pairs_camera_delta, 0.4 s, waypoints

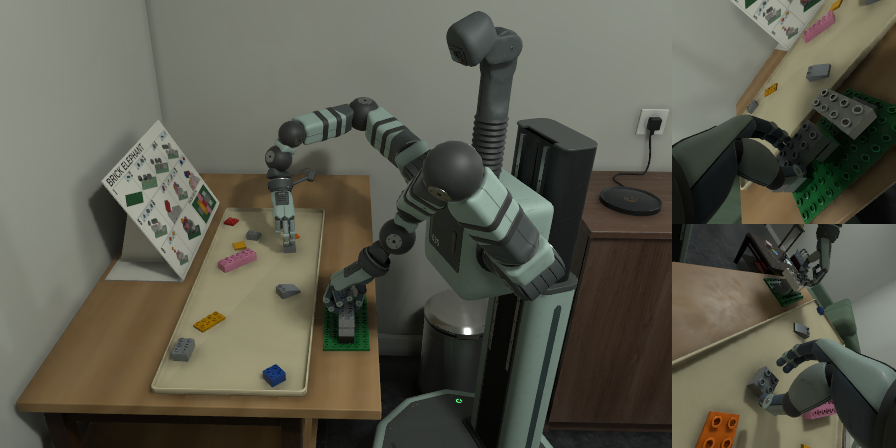R -122 30 1538, 1 88 47, 12 47 -87, 42, tips 13 12 104, 20 66 105, 5 67 105, -8 34 56. L 21 172 1235, 0 88 47, 100 1 -2, 26, tips 13 -19 104, 20 -58 105, 5 -58 105, -8 -36 47. Base. Camera 1586, 0 -88 -48

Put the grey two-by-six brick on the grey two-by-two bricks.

R: position x=+0 y=+0 z=-1 grip=-1 thumb thumb_x=+0 thumb_y=+0 thumb_z=+0 index index_x=+0 index_y=+0 index_z=+0 middle middle_x=+0 middle_y=+0 middle_z=+0 ring ring_x=+0 ring_y=+0 ring_z=+0 | L: position x=-1 y=+1 z=+0 rotation rx=+0.0 ry=+0.3 rz=+0.0 grip=-14 thumb thumb_x=+1 thumb_y=-19 thumb_z=-5 index index_x=-1 index_y=+9 index_z=-2 middle middle_x=+0 middle_y=+9 middle_z=-3 ring ring_x=+0 ring_y=+0 ring_z=+0 | base forward=+0 left=+0 turn_left=+0.0
